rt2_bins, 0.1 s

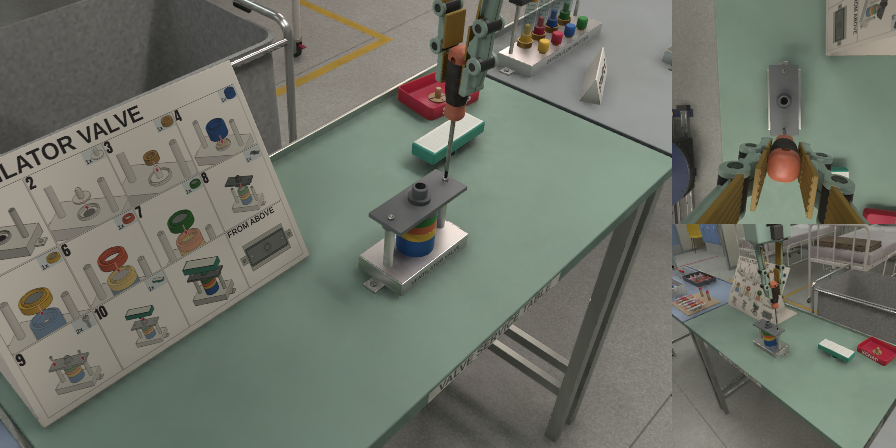R 837 376 288, 0 1 -100, 99 -17 0, 31. Camera 379 1066 736, 53 -54 -66, -71 -70 0

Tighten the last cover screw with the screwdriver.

0 128 129 128 128 128 97 255
